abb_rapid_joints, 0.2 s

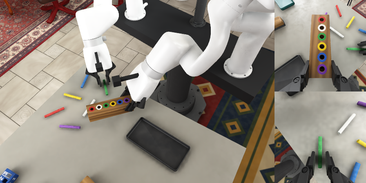R joints 29 20 1 123 57 16 -80, 557 -43 30, 27 43 -86, 85 -53 0, 26. L joints -29 12 46 136 -11 1 -6, 588 145 96, 51 -27 -82, -50 -86 -2, 49. Camera 849 477 747, -39 -42 -82, -68 73 -6
T_ROB_R: MoveAbsJ [29.4,20.2,1.1,123.2,57.3,15.8,-80.5], vmax, fine, tool0;
T_ROB_R: g_MoveTo 25.6;
T_ROB_L: MoveAbsJ [-28.8,12.2,45.6,135.9,-11.5,1.2,-5.7], vmax, fine, tool0;
T_ROB_L: g_MoveTo 49.4;

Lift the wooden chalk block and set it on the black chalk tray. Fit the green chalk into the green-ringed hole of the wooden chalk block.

T_ROB_R: g_MoveTo 0.0;
T_ROB_L: MoveAbsJ [-29.0,12.2,45.7,136.1,-11.4,0.9,-5.8], vmax, fine, tool0;
T_ROB_L: g_MoveTo 39.5;
